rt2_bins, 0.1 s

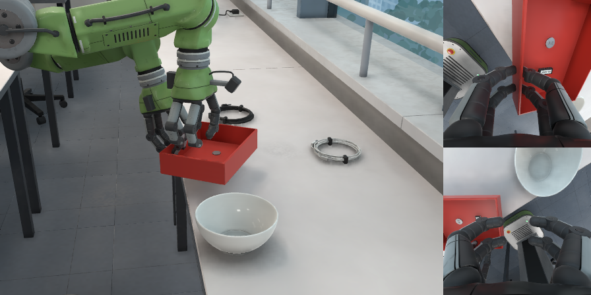R 464 -157 156, 0 -6 -100, -51 -86 5, 38, tips 18 -27 130, 18 26 130, -18 26 130, -18 -26 130. L 436 -8 80, 26 -17 -95, 81 -51 31, 0, tips 18 6 146, 18 -7 145, -18 -7 145, -18 6 146. Camera 366 -1066 565, 15 90 -42, 99 -16 1

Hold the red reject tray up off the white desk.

0 125 131 127 129 127 128 178 128 128 128 128 128 128 128 128 128 128 128 128 116 122 133 128 128 117 255 128 128 128 128 128 128 128 128 128 128 128 128
